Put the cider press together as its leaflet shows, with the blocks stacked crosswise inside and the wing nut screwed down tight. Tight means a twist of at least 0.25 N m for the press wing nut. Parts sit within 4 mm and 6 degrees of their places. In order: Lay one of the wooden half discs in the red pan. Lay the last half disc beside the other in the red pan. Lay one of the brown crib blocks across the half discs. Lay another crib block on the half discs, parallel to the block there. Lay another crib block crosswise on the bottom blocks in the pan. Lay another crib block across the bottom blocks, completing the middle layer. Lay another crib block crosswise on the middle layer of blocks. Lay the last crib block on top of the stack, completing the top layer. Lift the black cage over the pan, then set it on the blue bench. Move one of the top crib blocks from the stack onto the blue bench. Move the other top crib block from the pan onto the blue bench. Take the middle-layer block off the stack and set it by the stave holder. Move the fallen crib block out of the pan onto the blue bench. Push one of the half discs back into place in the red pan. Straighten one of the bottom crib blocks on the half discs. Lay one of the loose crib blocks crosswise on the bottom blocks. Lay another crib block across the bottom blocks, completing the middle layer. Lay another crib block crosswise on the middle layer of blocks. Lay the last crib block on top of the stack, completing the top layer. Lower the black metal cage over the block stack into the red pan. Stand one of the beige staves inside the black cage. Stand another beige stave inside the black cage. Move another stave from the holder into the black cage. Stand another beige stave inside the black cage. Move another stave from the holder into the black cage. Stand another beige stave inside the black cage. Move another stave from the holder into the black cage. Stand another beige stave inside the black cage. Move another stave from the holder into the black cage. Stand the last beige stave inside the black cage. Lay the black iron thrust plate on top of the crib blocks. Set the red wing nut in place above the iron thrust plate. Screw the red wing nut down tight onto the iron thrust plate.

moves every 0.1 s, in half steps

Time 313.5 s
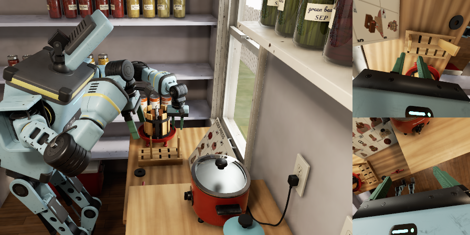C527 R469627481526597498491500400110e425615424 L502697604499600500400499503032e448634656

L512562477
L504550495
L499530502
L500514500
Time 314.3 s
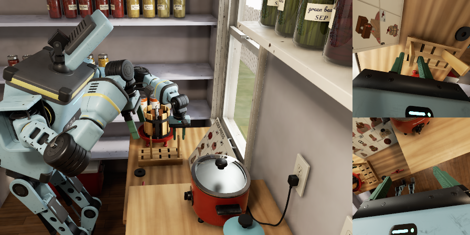C527 R468627481526597498491500400110e425615424 L504710599500600499400500493036e449639653

L497504501502500501464
L498502499
hold
hold
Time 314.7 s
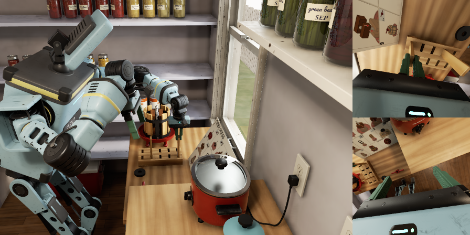C527 R468627481526597498491500400110e425615424 L504710599500600500400500493010e450638652

hold
hold
L500494500
L500468500
L500438500
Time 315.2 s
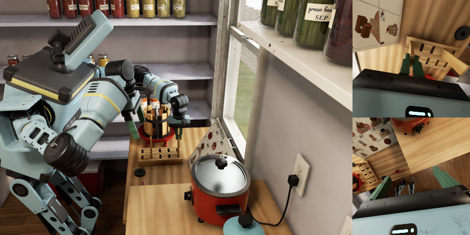C527 R469627481526597498491500400110e425615424 L504708599500600500400500493009e450637653

L499424502
L495424507500498500500
L492426518500490500500
L488428530499480502500
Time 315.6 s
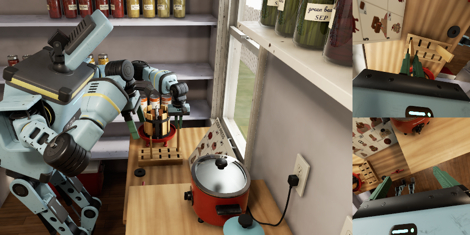C527 R469627481526597498491500400110e425615424 L503691601500600500400500490009e448630656

L481434542499470502500
L476438551501464503500
L474440557501462503500
L473442558499464502500
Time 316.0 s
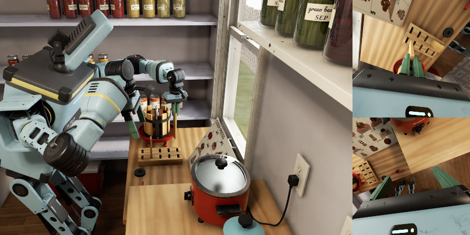C527 R468627481526597498491500400110e425615424 L499677611499600500406499466009e442625665

L473442558500464500500
L473442558500462500500
L476440557499462502500
L475442559499462502500e462476531
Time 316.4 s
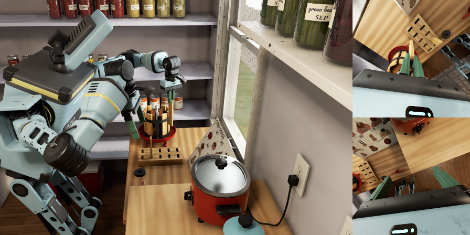C527 R468627481526597498491500400110e425615424 L493665624500600500419499441009e434621673

L473448560499462502500e460478530
L472454562499464502500
L471460564499464502500
L470466568501462503500
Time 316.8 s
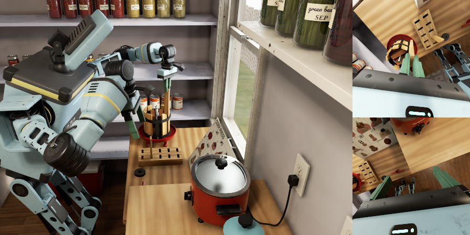C527 R468627481526597498491500400110e425615424 L488654638499600499439498421009e425617680

L469472570502462501500
L469478572500462500500
L468486574500464500500
L467492577499464502500
